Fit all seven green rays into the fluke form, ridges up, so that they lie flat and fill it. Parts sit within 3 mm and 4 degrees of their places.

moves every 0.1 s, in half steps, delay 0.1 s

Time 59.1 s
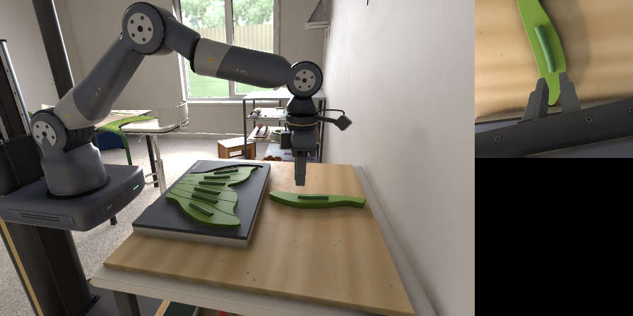C521 R535568390500600501488501401018e457482405

R502498500
R514502498
R528508497
R536522494
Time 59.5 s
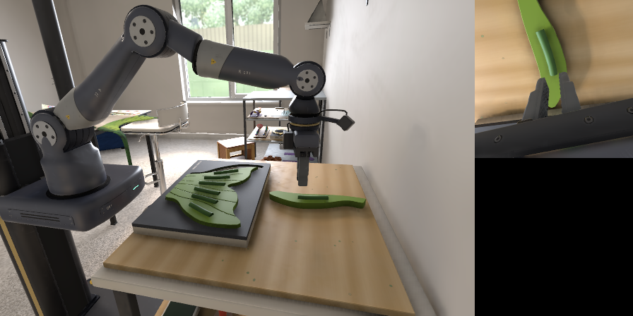C521 R537569390500600501488501401018e458483405

R536534494
R522538498500498500500
R508534499
R500526500
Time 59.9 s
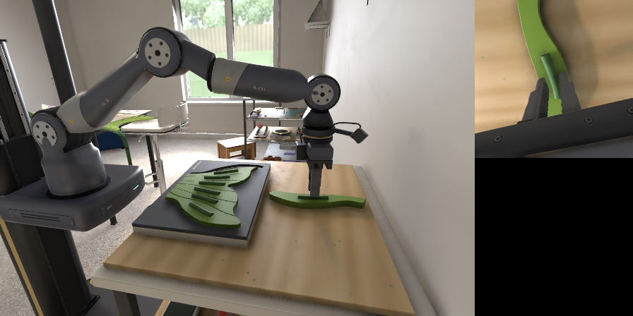C521 R544576389499600501489501401018e464493404

R498516498
R498506500
R498502500500500500482
hold
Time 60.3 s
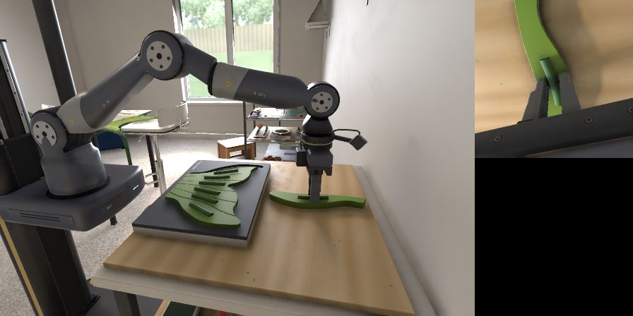C521 R544579389500600501489501401018e465495404

hold
R498502498
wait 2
R498484498
R496464500
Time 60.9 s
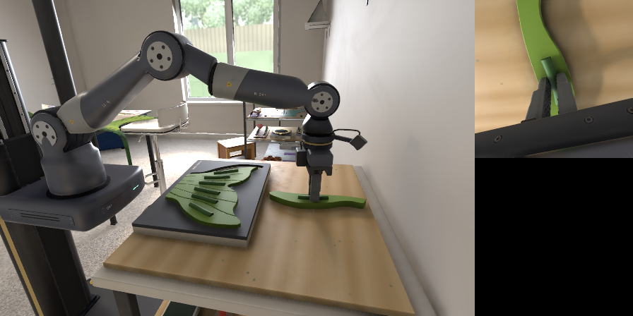C521 R544579389499600501489501401012e465495404

R489440507500502500500
R478432517500506500500
R461442531500520500500
R448466542500540500500
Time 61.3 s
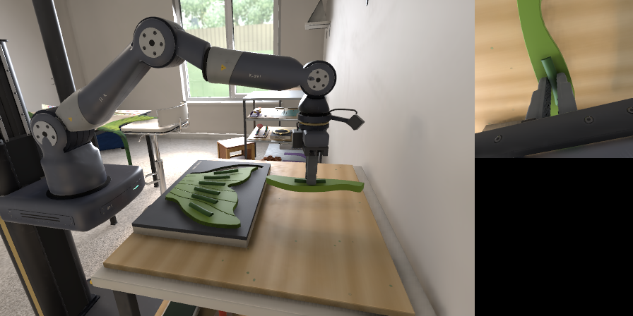C521 R541567392500600501485500401012e461488406

R443484549500564500500
R439494549500582500500
R437498551502592500500
R439498551502594500500
